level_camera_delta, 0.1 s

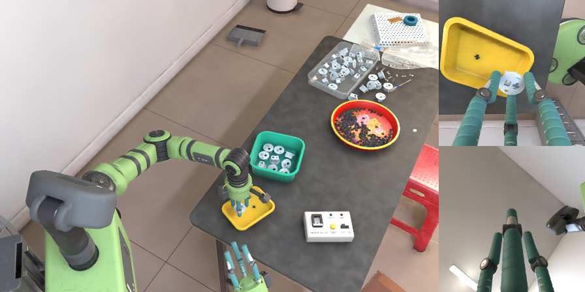R 0 1018 492, -30 -75 59, -87 47 14, 38. L 16 1233 752, 3 100 -5, -6 -5 -100, 37. Camera 1323, -3 77 63, 100 4 0

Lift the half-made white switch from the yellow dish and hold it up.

R500500500503508494500 L491444464487500494490
